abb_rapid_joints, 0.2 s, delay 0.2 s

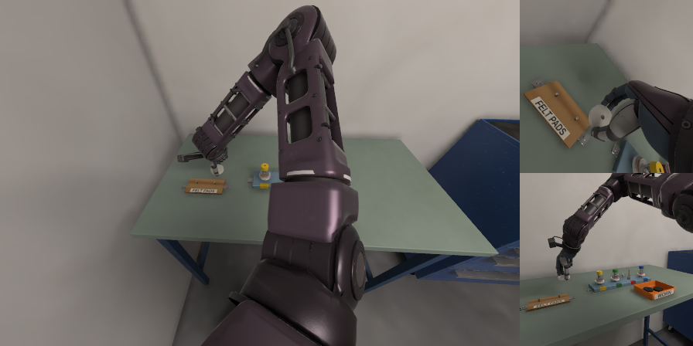R joints -31 128 1 123 56 -54 121, 431 -380 946, 1 0 -100, 64 -77 0, 38, tips 13 13 105, 20 63 105, 5 64 105, -8 34 50, -18 34 45. Torso joints 648. Base. Head -61 46. Camera 89 -73 1370, 33 -61 -72, -88 -48 0
MoveAbsJ [-31.4,128.0,0.7,122.6,55.6,-54.3,121.3], vmax, fine, tool0;
g_MoveTo 38.4;
Set_thumb [13.0,12.6,104.8];
Set_index [19.6,63.0,105.3];
Set_middle [4.8,64.2,104.8];
Set_ring [-7.9,34.4,50.3];
Set_little [-18.0,33.7,45.0];
Set_torso [647.7];
Set_base [0.0,0.0,0.0];
Set_head [-61.2,46.0];

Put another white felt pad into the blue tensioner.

MoveAbsJ [-8.2,125.0,-21.6,130.4,53.5,-53.1,116.8], vmax, fine, tool0;
g_MoveTo 23.5;
Set_thumb [12.5,18.9,103.6];
Set_index [20.0,60.0,104.4];
Set_middle [4.8,60.9,104.1];
Set_ring [-8.0,34.5,50.2];
Set_little [-17.8,33.8,44.9];
Set_base [-0.1,0.0,0.0];
